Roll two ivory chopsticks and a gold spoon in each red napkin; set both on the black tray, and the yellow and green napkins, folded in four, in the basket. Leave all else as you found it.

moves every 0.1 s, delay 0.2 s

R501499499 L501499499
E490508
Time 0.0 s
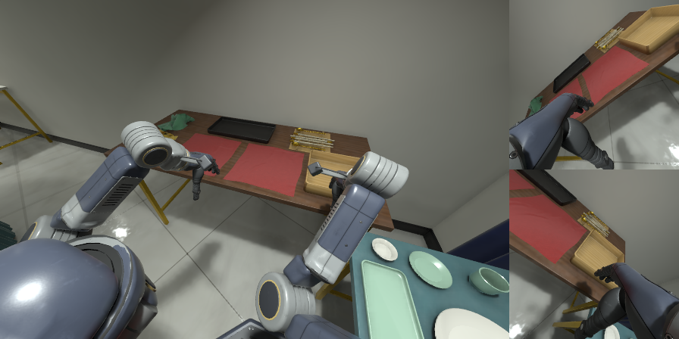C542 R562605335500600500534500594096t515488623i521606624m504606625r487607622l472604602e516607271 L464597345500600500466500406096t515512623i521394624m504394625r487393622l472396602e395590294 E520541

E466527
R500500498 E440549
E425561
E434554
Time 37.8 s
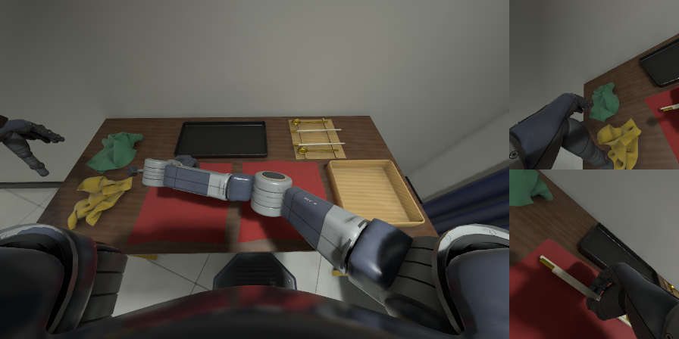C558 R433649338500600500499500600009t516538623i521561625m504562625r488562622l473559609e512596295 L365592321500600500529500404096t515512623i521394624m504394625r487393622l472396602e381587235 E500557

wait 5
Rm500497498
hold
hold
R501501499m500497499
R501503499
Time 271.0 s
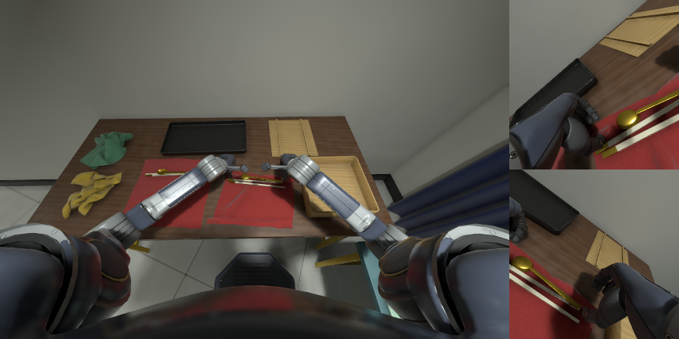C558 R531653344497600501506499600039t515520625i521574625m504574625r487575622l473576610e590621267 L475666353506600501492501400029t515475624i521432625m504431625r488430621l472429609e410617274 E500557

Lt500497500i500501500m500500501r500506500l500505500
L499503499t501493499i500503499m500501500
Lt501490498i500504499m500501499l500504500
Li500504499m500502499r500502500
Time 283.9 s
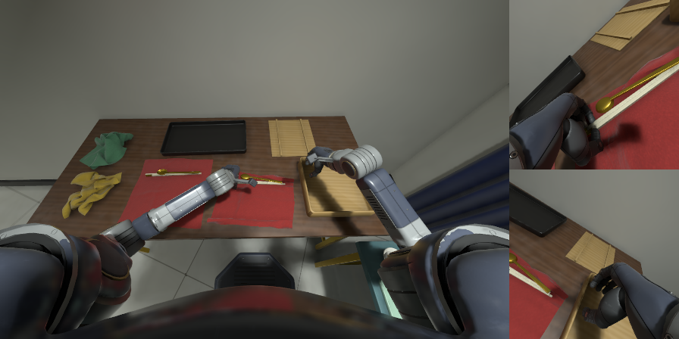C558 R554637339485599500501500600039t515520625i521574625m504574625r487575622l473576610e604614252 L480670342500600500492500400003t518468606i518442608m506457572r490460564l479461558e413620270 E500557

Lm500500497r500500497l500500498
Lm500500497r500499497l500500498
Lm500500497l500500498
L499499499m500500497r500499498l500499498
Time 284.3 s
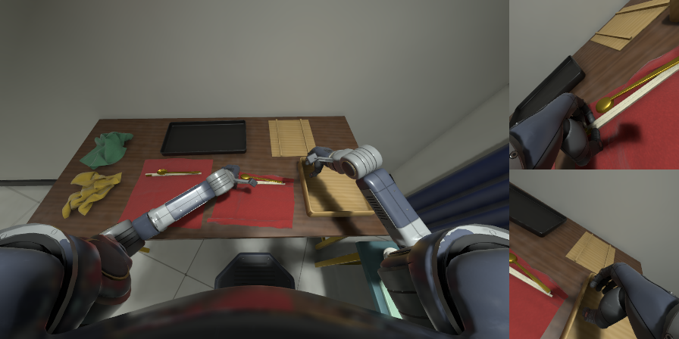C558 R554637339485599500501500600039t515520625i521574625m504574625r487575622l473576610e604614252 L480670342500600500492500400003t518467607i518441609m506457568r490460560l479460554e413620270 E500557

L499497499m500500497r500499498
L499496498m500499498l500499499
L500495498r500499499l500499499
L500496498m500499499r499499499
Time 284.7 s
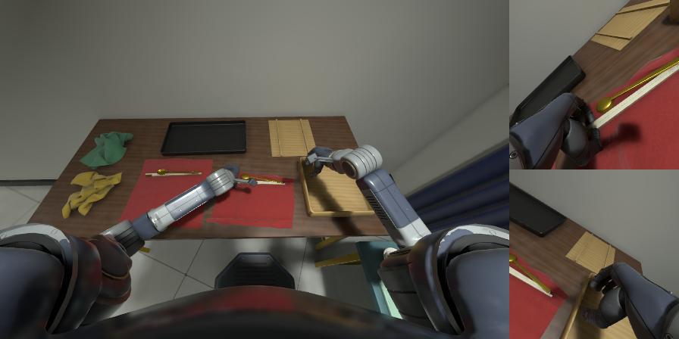C558 R554637339485599500501500600039t515520625i521574625m504574625r487575622l473576610e604614252 L480670342500600500492500400003t518467607i518442609m506457564r490459557l478459552e413620270 E500557

L500497499m500499499r499499499
Lr500499499
hold
hold
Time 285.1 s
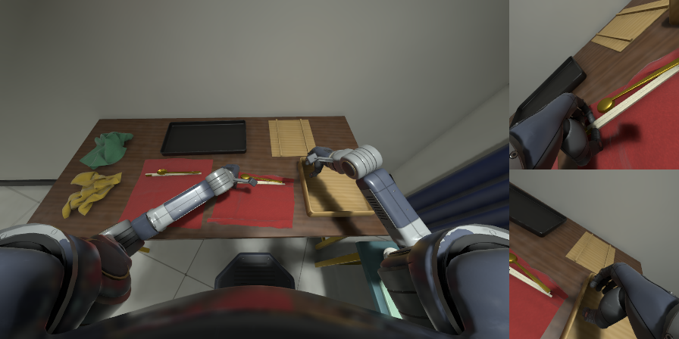C558 R554637339485599500501500600039t515520625i521574625m504574625r487575622l473576610e604614252 L480669342500600500492500400004t518467607i518442609m506455563r490458556l478458551e412620270 E500557

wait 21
L500499498
L500499497500501499500
L500498495
L499498493500501499500
L500499492
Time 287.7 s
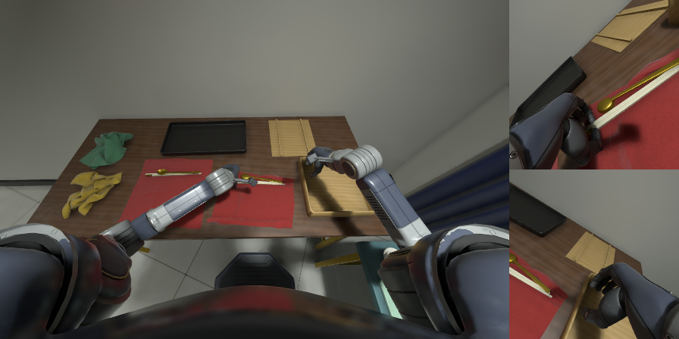C558 R554637339485599500501500600039t515520625i521574625m504574625r487575622l473576610e604614252 L480668341501600500491500400004t518467607i518442609m506455562r490457556l478458551e412620269 E500557

L500498492499501498500
L500498491
L500499492
L501500492
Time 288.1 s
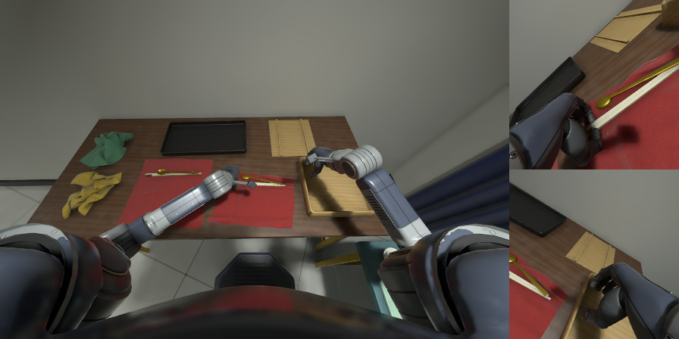C558 R554637339485599500501500600039t515520625i521574625m504574625r487575622l473576610e604614252 L480668339502600500490500400004t518467607i518442609m506455562r490457556l478458551e411620267 E500557

L502500492500501500500
L502500491
L502500490
L502500491
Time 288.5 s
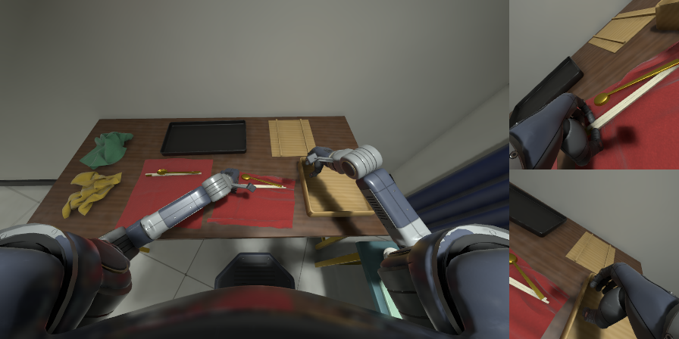C558 R554637339485599500501500600039t515520625i521574625m504574625r487575622l473576610e604614252 L481668336503600499489499401004t518467607i518442609m506455562r490457556l478458551e411620265 E500557

L503501491
L503501492
L503501493500501501500
L501500495
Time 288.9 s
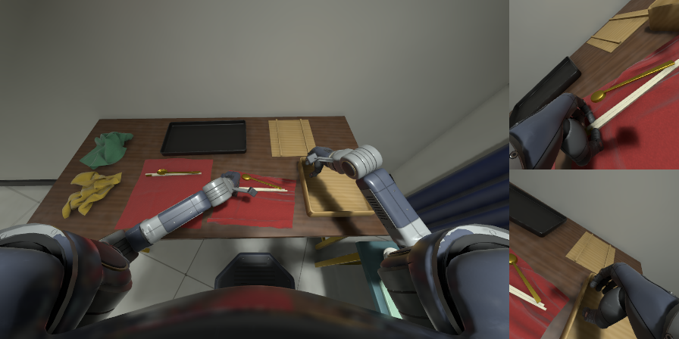C558 R554637339485599500501500600039t515520625i521574625m504574625r487575622l473576610e604614252 L482668332503600499489500401004t518467607i518442609m506455562r490457556l478458551e411621263 E500557

L501500496
hold
hold
hold
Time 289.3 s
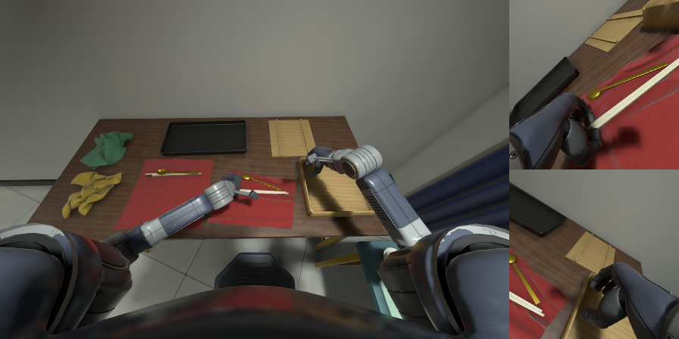C558 R554637339485599500501500600039t515520625i521574625m504574625r487575622l473576610e604614252 L483669330502600499488499401004t518467607i518442609m506455562r490457556l478458551e411621263 E500557

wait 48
L499500499
L499501499
L498502499501499501500
L497502499
L498502499500499501500
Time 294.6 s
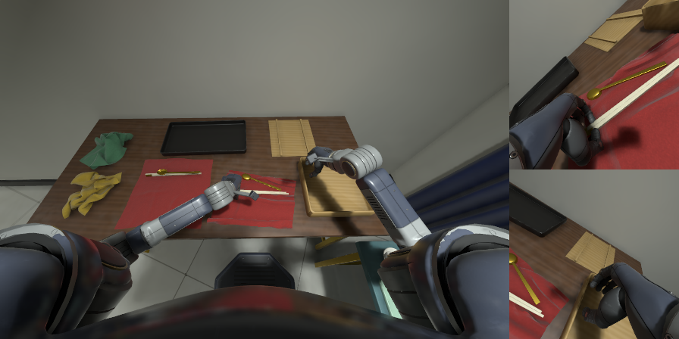C558 R554637339485599500501500600039t515520625i521574625m504574625r487575622l473576610e604614252 L483669330502600499488500401004t518467607i518442609m506455562r490457556l478458551e411621263 E500557

hold
L499501499
L499500499
hold
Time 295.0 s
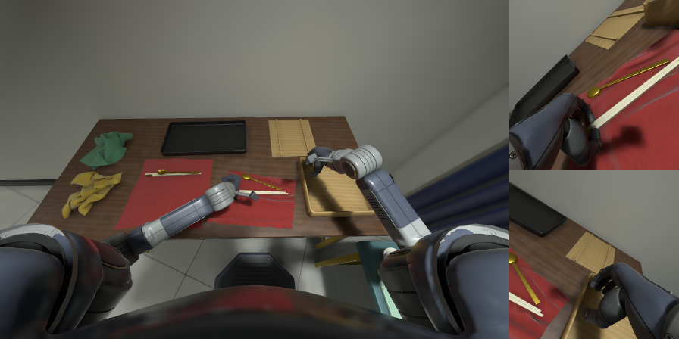C558 R554637339485599500501500600039t515520625i521574625m504574625r487575622l473576610e604614252 L482670330500600499490500401004t518467607i518442609m506455562r490457556l478458551e411621262 E500557

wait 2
Li501506497
Lt500498499i501502498m500501504r500501502l501501502
Lt500503500i500495499m500502507r500502507l501501503
Lt499505500i499492499m500500506r500502505l501502507
Lt500505500i499492500m500501507r500501507
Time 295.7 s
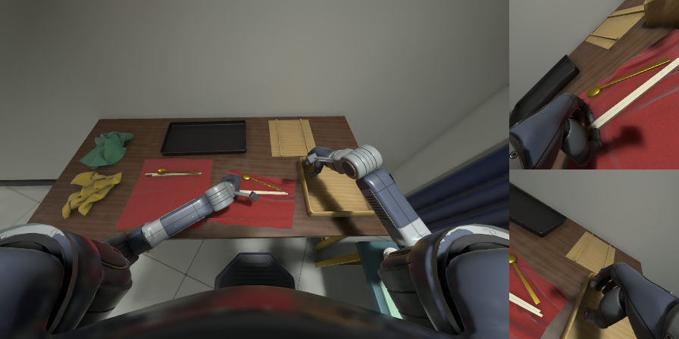C558 R554637339485599500501500600039t515520625i521574625m504574625r487575622l473576610e604614252 L482670330500600499490500401004t518467607i518441608m506455563r490457556l478458551e411621262 E500557

Li499496500m500500506l500501504
Lr500500502
Lr500500501l500500501
hold
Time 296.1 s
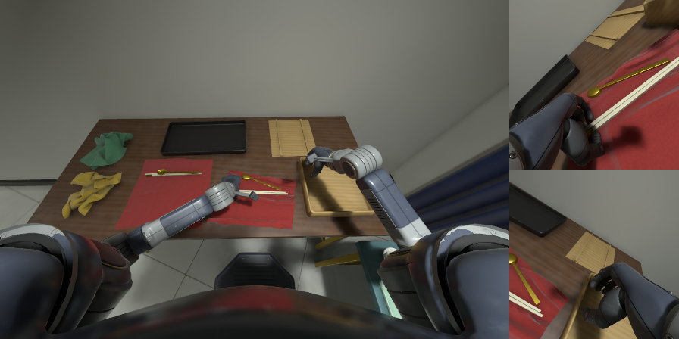C558 R554637339485599500501500600039t515520625i521574625m504574625r487575622l473576610e604614252 L482670330500600499490500401013t518473607i517433608m506457573r490460565l479461558e411621262 E500557

hold
L500497499
L500494499e499498505
L500491500
L500489500
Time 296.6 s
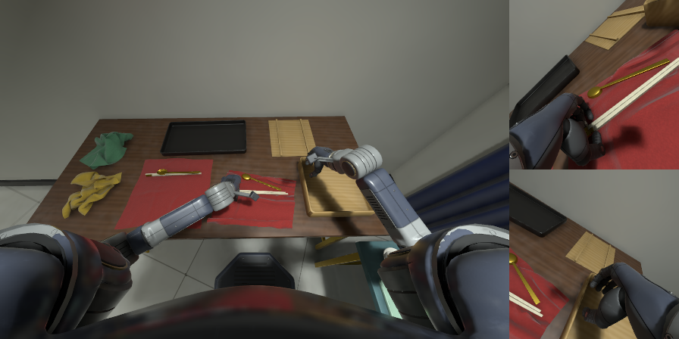C558 R554637339485599500501500600039t515520625i521574625m504574625r487575622l473576610e604614252 L482669330501600499490499401013t518473607i517433608m506456574r490460566l479461559e411621262 E500557

L501489499
L502490499t499499499
L504492501500501500500i500501500
L508495503500503500500t500499500
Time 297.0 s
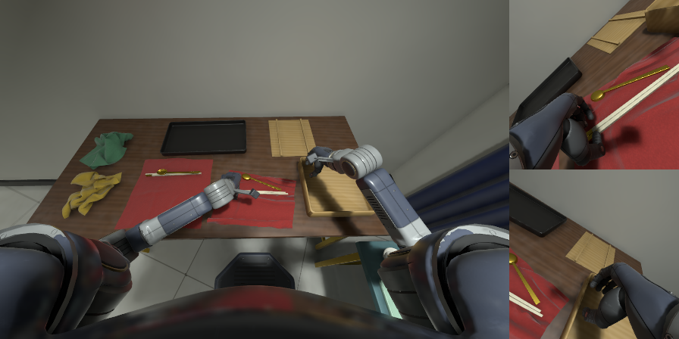C558 R554637339485599500501500600039t515520625i521574625m504574625r487575622l473576610e604614252 L482665330500600500490500401013t518473607i517433608m506456574r490460566l479461559e411621264 E500557

L514496506500505501500t500497499i500503499m500500499r500500499l500500499
L518496508500507500500t501500500i500501500m499500500r500500501l500500501
L521497510501508500500t500498499i500502499m500500499r499500500l501500500
L521497511501508500500t500500501i500500501m500500501r500500501l500500501
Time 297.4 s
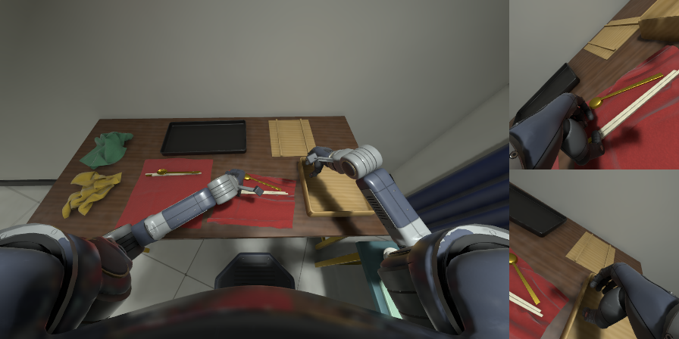C558 R554637339485599500501500600039t515520625i521574625m504574625r487575622l473576610e604614252 L487663332500600499484499401010t517471606i518435607m506456574r490460565l479461559e413621268 E500557

L520497510500508500500
L518498509500508499500
L515501509501507499500
L512502509501506500500
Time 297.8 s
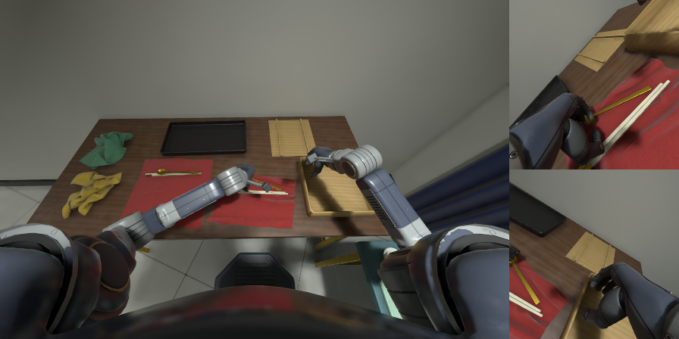C558 R554637339485599500501500600039t515520625i521574625m504574625r487575622l473576610e604614252 L496662337500600499472499404010t517471607i518435608m506457575r490460566l478461560e418620276 E500557

L510504508500506500500
L510505507500506499500e502493513
L507504506501505499500
L505503503500504500500
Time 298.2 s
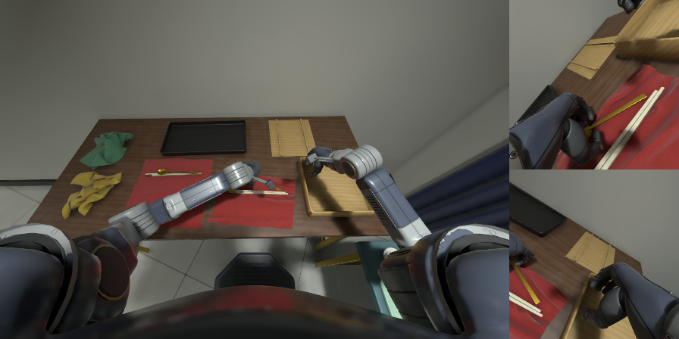C558 R554637339485599500501500600039t515520625i521574625m504574625r487575622l473576610e604614252 L502663341500600499463499407010t517471607i518435608m506457575r490460566l478461560e420618282 E500557

L502502501
hold
hold
L496501500
